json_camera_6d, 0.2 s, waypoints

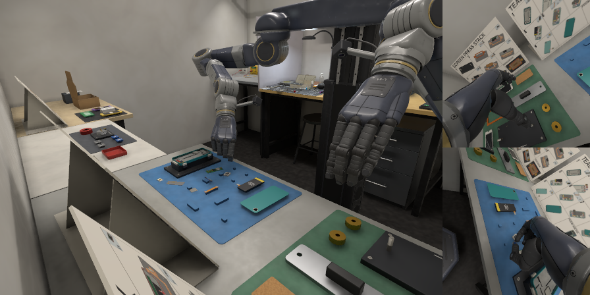R 30 40 828, 5 93 38, -10 38 -92, 0, tips 18 35 107, 19 56 108, 7 43 69, -10 41 61, -22 40 55. L 218 22 428, 5 92 38, 77 -28 57, 96, tips 15 12 123, 21 -106 124, 4 -106 125, -13 -107 122, -28 -104 102. Base. Camera 386, -5 -92 -38
{"right": {"position": [0.030, 0.040, 0.828], "rotation": [0.993, -0.008, -0.116, -0.104, 0.379, -0.920], "gripper": 0.000, "thumb": [0.018, 0.035, 0.107], "index": [0.019, 0.056, 0.108], "middle": [0.007, 0.043, 0.069], "ring": [-0.010, 0.041, 0.061], "little": [-0.022, 0.040, 0.055]}, "left": {"position": [0.218, 0.022, 0.428], "rotation": [-0.632, -0.263, 0.728, 0.773, -0.280, 0.570], "gripper": 0.096, "thumb": [0.015, 0.012, 0.123], "index": [0.021, -0.106, 0.124], "middle": [0.004, -0.106, 0.125], "ring": [-0.013, -0.107, 0.122], "little": [-0.028, -0.104, 0.102]}, "base": [0.000, 0.000, 0.000]}

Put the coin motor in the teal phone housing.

{"right": {"position": [-0.005, 0.027, 0.827], "rotation": [0.993, -0.008, -0.116, -0.104, 0.379, -0.919], "gripper": 0.000, "thumb": [0.018, 0.037, 0.105], "index": [0.019, 0.053, 0.107], "middle": [0.007, 0.043, 0.068], "ring": [-0.010, 0.041, 0.061], "little": [-0.022, 0.040, 0.055]}, "left": {"position": [0.218, 0.022, 0.427], "rotation": [-0.632, -0.263, 0.728, 0.773, -0.279, 0.570], "gripper": 0.096, "thumb": [0.015, 0.012, 0.123], "index": [0.021, -0.106, 0.124], "middle": [0.004, -0.106, 0.125], "ring": [-0.013, -0.107, 0.122], "little": [-0.028, -0.104, 0.102]}, "base": [0.000, 0.000, 0.000]}
